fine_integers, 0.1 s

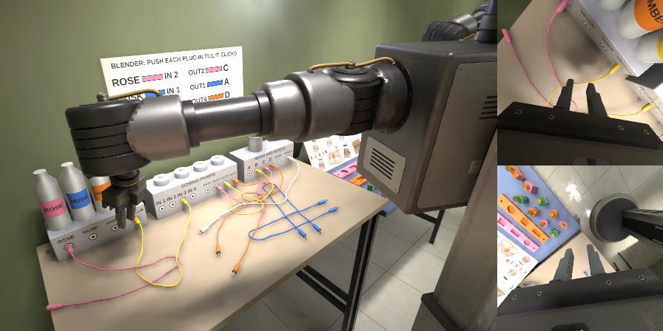R 374 -169 249, 0 0 -100, -100 -2 0, 26. L 281 728 120, 11 20 -97, 88 -48 0, 26. Camera -394 518 590, 88 -16 -45, -19 -98 -2
37410,-16909,24899,22473,-21939,-28,2626,28133,72792,12049,-25917,-15394,-2963,2550

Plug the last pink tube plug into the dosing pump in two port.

37392,-16893,24857,22465,-21937,-24,2626,23265,77348,11623,-24635,-17217,-2691,2550
